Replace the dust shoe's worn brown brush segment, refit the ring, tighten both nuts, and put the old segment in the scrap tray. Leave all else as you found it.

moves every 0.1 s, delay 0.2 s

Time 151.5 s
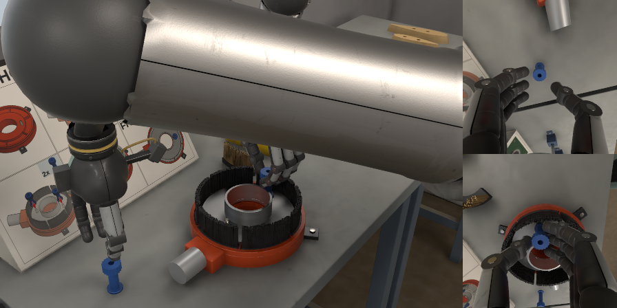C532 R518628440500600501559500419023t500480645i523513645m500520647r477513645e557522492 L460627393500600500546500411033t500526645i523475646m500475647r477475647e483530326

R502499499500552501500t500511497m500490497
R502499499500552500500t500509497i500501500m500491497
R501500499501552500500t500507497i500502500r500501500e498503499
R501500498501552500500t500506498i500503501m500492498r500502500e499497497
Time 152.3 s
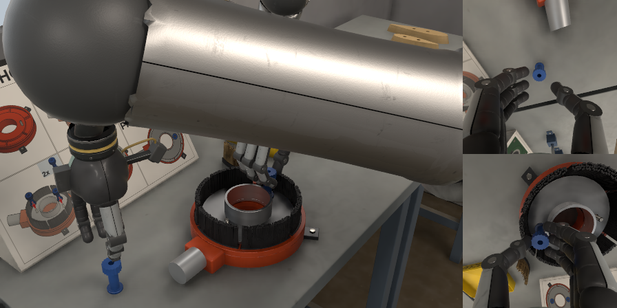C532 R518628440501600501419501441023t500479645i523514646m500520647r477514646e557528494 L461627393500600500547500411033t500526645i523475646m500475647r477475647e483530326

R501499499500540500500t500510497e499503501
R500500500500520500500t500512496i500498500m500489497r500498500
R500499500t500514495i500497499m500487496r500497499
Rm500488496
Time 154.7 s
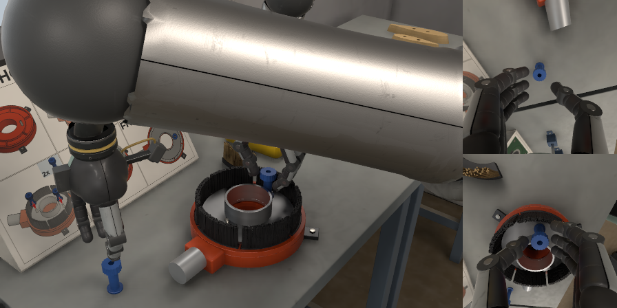C532 R518628440500600501595500467034t500473645i523524647m500525646r477525646e558512485 L460627393500600500547500411033t500526645i523475646m500475647r477475647e483530326

R501499501499445500500
R502499500499446500500
R502499500499446500500
R502499500499445500500e500499497
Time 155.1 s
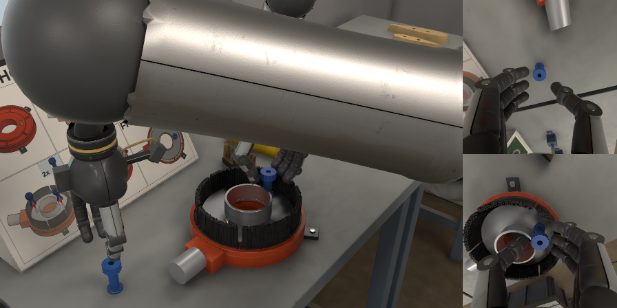C532 R518628440500600501588499547034t500473645i523524647m500525646r477525646e558507480 L460627393500600500547500411033t500526645i523475646m500475647r477475647e483530326

R501499501499445500500e499503501
R501500501499445499500e499504503
R501500501499445500500
R502499500499446500500e499502501
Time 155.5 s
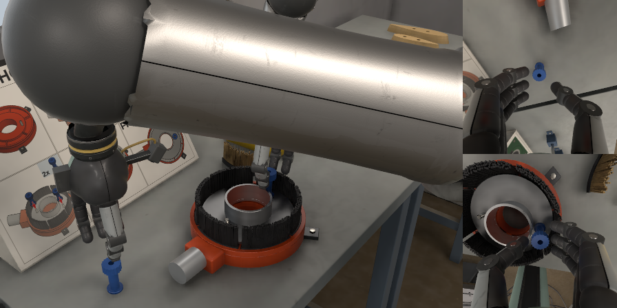C532 R518628440500600501525499597034t500473645i523524647m500525646r477525646e559505479 L460627393500600500547500411033t500526645i523475646m500475647r477475647e483530326

R502499500500445500500
R502500500499445500500
R501499500499445499500
R501499500499457499500
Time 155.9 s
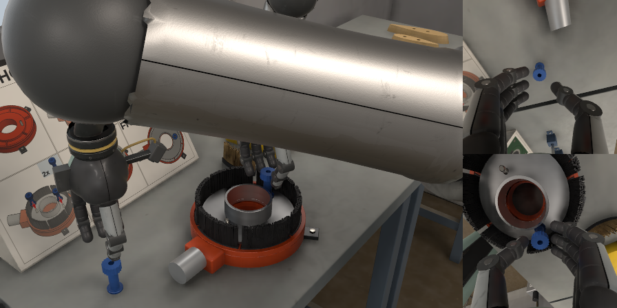C532 R518628440500600501447499585034t500473645i523524647m500525646r477525646e559505479 L460627393500600500547500411033t500526645i523475646m500475647r477475647e483530326

R501499501500479500500
hold
hold
hold
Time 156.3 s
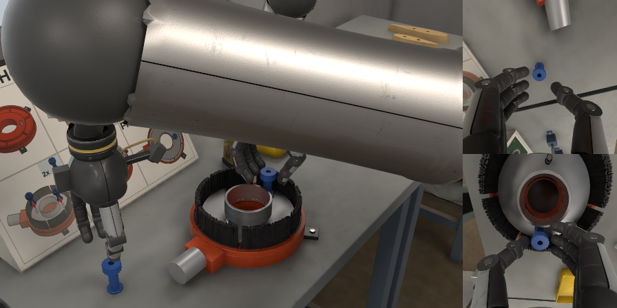C532 R518628440501600501412500548034t500473645i523524647m500525646r477525646e559502475 L460627393500600500547500411033t500526645i523475646m500475647r477475647e483530326

hold
R501499500500501500500t500503500i500497500m500497500r500497500 L501505500
R501499500500502500500t500505500i500495500m500496500r500495500 L501512500
R502499500500503500500t500505500m500496500 L501517500
R502499500500506501500t500505500i500495500m500496500r500495500 L500518501
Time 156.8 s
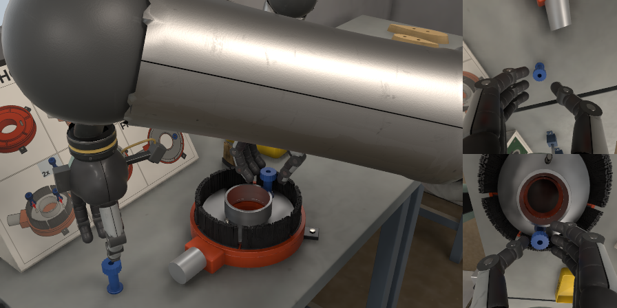C532 R518628440501600501413500549033t500474645i523524647m500525646r477525646e559502475 L460627393500600500547500411033t500526645i523475646m500475647r477475647e483531327

R501499500500517501500t500504500m500496500 L501515501
R501499500500529500500t500506498i500497499m500498499r500498499 L502512500e498505506
R501499501500541500500t500519492i500491497m500490497r500491497 L501509500e499503505
R501499501501551501500t500530484i500486494m500484494r500486494 L501508500
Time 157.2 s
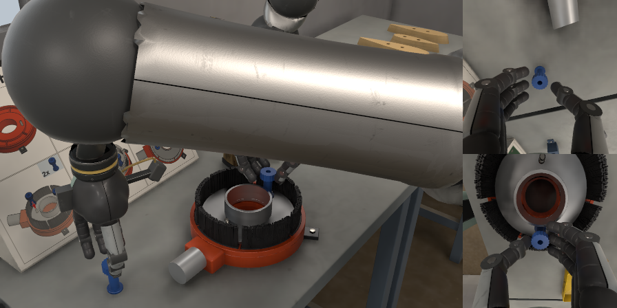C532 R518628440500600501420500560025t500478645i523518647m500521647r477519646e560503476 L460635393500600500547500411033t500526645i523475646m500475647r477475647e482535328

R501499501501554501500t500527486
R500499502501556501500t500524489i500492498m500483495r500492498e497510509
R500499503501556500500t500518492i500499501r500499501
R501498504501555500500t500514494i500503502m500486496r500503502
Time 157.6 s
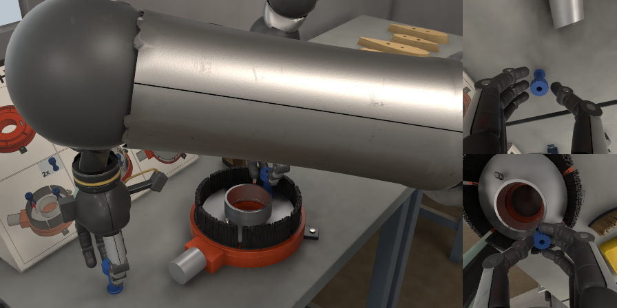C532 R518628439500600500488500599021t500484643i523506641m500523646r477506641e559508482 L460639393500600500546500411033t500526645i523475646m500475647r477475647e481536328

R502499504501555500500t500510496i500505502m500488497r500505502
R503499503501556500500t500506498i500507502m500490497r500507502 L502499501
R503499503501555500500t500504499i500507502m500492498r500507502e499510507
R503499502501555500500t500503499m500494498r500506502
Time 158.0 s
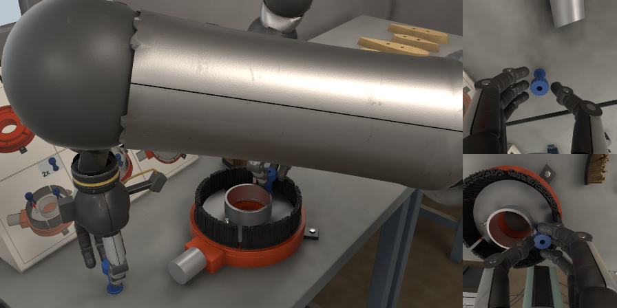C532 R517628439500600500557499582022t500483644i523507643m500523647r477507643e558512485 L460639393500600500547500411033t500526645i523475646m500475647r477475647e481536329

R503499501501555500500m500493498
R503499501501555500500t500508497m500492498r500500501
R503500501501555500500t500511496i500498500m500491498r500498500e497511505
R503500500501555500500t500513495i500497499m500491497r500496499
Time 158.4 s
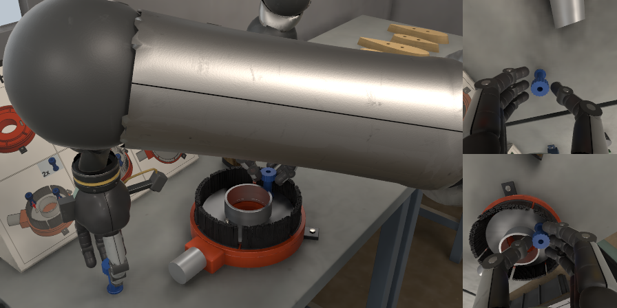C532 R517628440501600500599499513023t500480645i523513645m500521646r477514645e558517489 L460639393500600500546500411033t500526645i523475646m500475647r477475647e481536328

R503499500501555500500r500497499
R503500500501555500500t500512496i500499500
R503499499501555500500t500510497m500492498r500501500e498511504
R503499499501555500500t500509497i500501501
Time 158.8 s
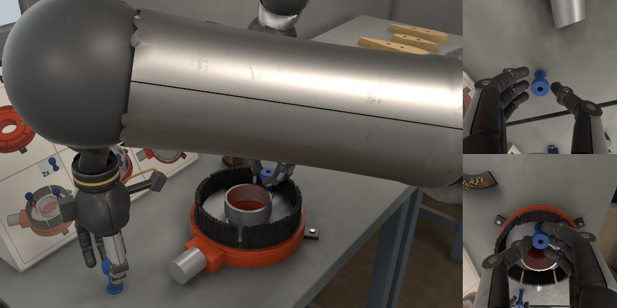C532 R517628440501600500577500436022t500481644i523511644m500521646r477512645e557522492 L460639393500600500546500411033t500526645i523475646m500475647r477475647e481536329

R502499498501555501500t500508497
R502499498501556501500t500507498i500502501m500493499r500502501e498513504
R502500498500556500500t500506498m500493498e500503501
R502500498500555500500e500497499
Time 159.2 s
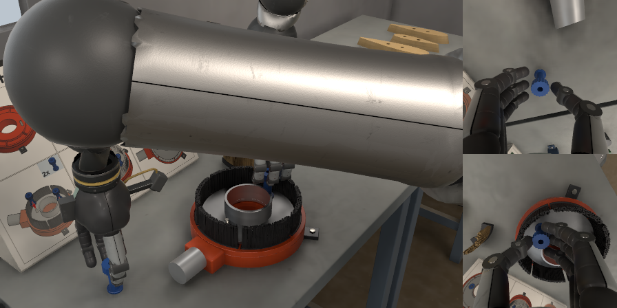C532 R518628440501600501506501400022t500481645i523512645m500521646r477512645e557527494 L460639393500600500546500411033t500526645i523475646m500475647r477475647e481536328

R503499498500555500500t500506498i500501500m500495498r500501500
R502499498501556501500t500505499i500502500r500502500e499502500
R501500498501556500500e499497497
R501499498501551500500t500506498i500501500m500494499r500501500
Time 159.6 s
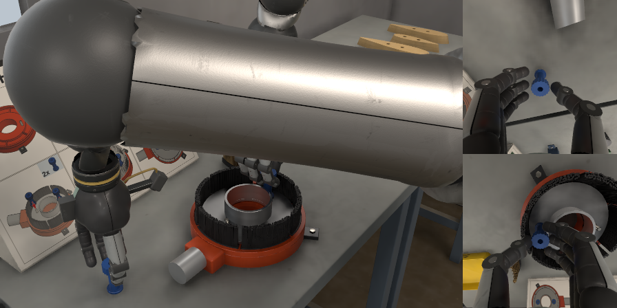C532 R518628440501600500431501428023t500480645i523513646m500521647r477514646e557528495 L460639393500600500546500411033t500526645i523475646m500475647r477475647e481536328

R501499499500532501500t500508498i500499500m500494499r500499500
Rt500509497r500498500
R501499500500502500500i500498500m500493498
Rt500508497i500499500
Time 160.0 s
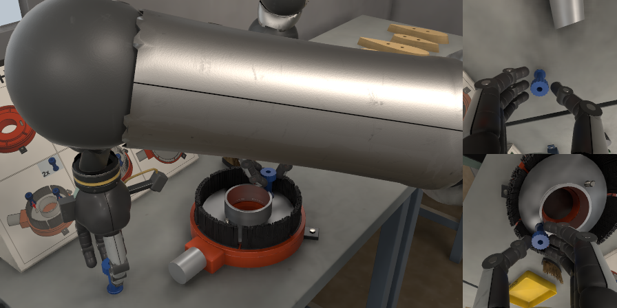C532 R518628440501600500401501489023t500480645i523514646m500521647r477515646e557529495 L460639393500600500547500411033t500526645i523475646m500475647r477475647e481536328

Rt500506498i500501500m500494498r500501500
Rt500504499i500501500m500496499 Lt500498500i500501500m500503500r500502500
Rt500501500m500499500r500501500 Lt500495500i500504500m500506500r500505500
R500498500t500499500m500501500 Lt500495500r500505500
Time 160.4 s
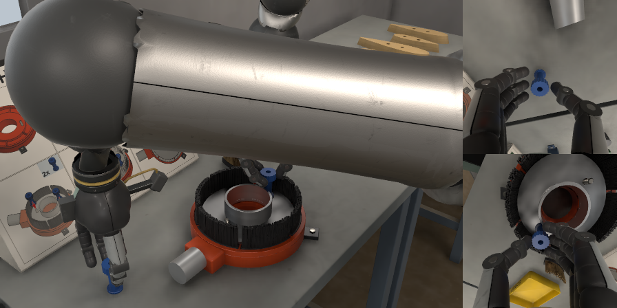C532 R518628440501600500400501490023t500480645i523513646m500521647r477514646e557529495 L460639393500600500546500411033t500526645i523475646m500475647r477475647e481536328

Lt500496500i500504501
R501496499i500501500m500501500r500501500 Lt500496499i500501500m500503499r500502499
R501490499t500500499i500502500m500502500r500502500 Lt500490496i500504498m500506497r500505498
R501483500t500498499i500504500m500504500r500504500 Lt500484494i500507498m500509497r500507498
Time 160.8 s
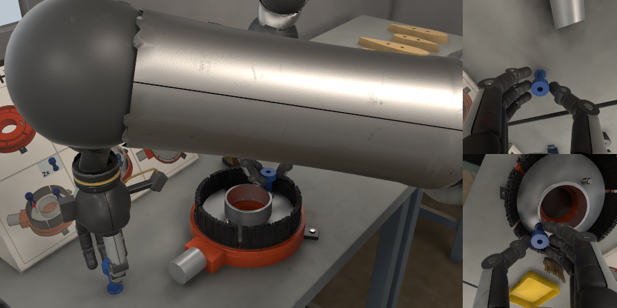C532 R518628440501600500400501490026t500478646i523514646m500522647r477515646e557529495 L460639393500600500546500411025t500522645i523479647m500480647r477480647e481536329

R501476502500499500500t500494499i500509500m500507500r500509500e507484500 Lt500488495i500505498r500505498
R500473505499497500500t500491500i500512501m500509500r500512501e511475499 L502498500t500490497m500511497r500504499
R496479515499492501500t500493500i500511501m500506500e515475502 L502493500t500494498i500501500m500511497r500501500
R493488526499485501500m500502500e516485508 L501487500t500496500i500499501m500510498r500500501
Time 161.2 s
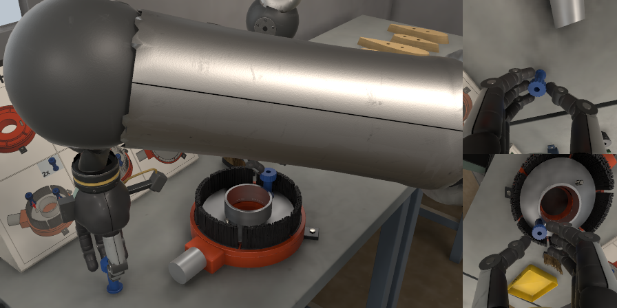C532 R517620440501600500401501489034t500475645i523520646m500527647r477520646e558524495 L460639393500600500546500411022t500517643i523484645m500477647r477486644e481536328

R489495537498478502500m500499500r500503500e517495514 L501480501t500498500i500498501m500509498r500498501
R485498544497473502500e518499517 L501474501t500499500i500498501m500508498r500498501
R484499547498471503500e516505518 L502467501t500499500i500497501m500507498r500497501
R485500546498471503500 L503462501t500499500m500506498
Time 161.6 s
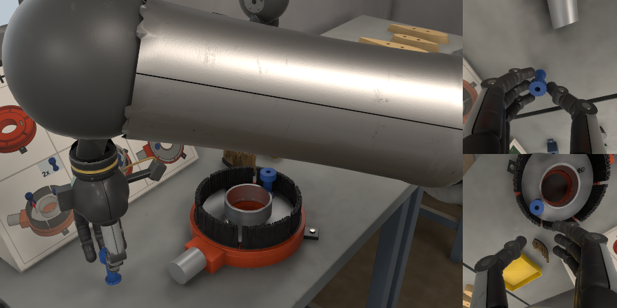C532 R513615452499600498407498464043t500470645i523528646m500530647r477528646e566517498 L460633393500600500547500411023t500519644i523484645m500478648r477486645e482533328

R487502541499475503500 L509464504500499500500t500499500r500497501e506480503
R489505533499479503500 L516471509500497500500t500500499e507477508
R494515521500486502500 L527483516500494500500i500498500m500505499e505483513
R497523511500493502500 L536493521500492500500t500499500m500504499e501493516
